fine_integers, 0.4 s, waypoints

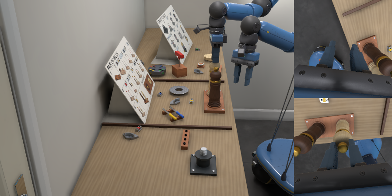R 645 44 1020, 0 0 -100, -30 -95 0, 28. L 636 284 1006, 13 9 -99, 60 -80 0, 36. Base. Camera 1323 1490 1614, -21 -87 -45, -97 25 -4
64489,4383,101973,31040,-4789,1,2781,63596,28367,100608,-29336,-9692,-2270,3585,0,0,0

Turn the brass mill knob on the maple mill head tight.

64509,4438,102021,31214,3470,-3,1381,63605,28383,100606,-29338,-9692,-2270,3585,-5,0,0
